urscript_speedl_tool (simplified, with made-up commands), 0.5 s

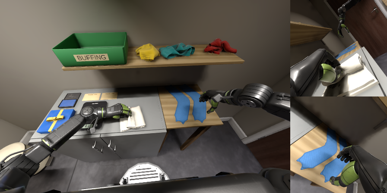R 331 430 318, -1 100 0, -8 0 100, 61, tips 15 9 125, 21 85 125, 4 85 125, -13 85 121, -27 88 109. L -106 539 316, 65 75 14, -73 66 -16, 1, tips 15 -44 122, 17 -62 126, 3 -59 126, -12 -53 122, -27 -54 109. Base. Camera 1380, 0 74 67, 100 0 0

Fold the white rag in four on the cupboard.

right: speedl(in_tool([0.000, 0.000, 0.000, 0.00, 0.00, 0.00]), a=5)
right: rq_move(95)
right: set_thumb([0.000, 0.000, 0.000])
right: set_index([0.000, 0.000, 0.000])
right: set_middle([0.000, 0.000, 0.000])
right: set_ring([0.000, 0.000, 0.000])
right: set_little([0.000, 0.000, 0.000])
left: speedl(in_tool([-0.001, -0.011, -0.003, -0.11, 0.00, -0.01]), a=5)
left: rq_move(219)
left: set_thumb([-0.008, 0.078, 0.032])
left: set_index([0.002, -0.045, 0.015])
left: set_middle([0.000, -0.027, 0.008])
left: set_ring([0.000, -0.019, 0.000])
left: set_little([-0.001, -0.019, 0.000])
set_base([0.000, 0.000, 0.000])
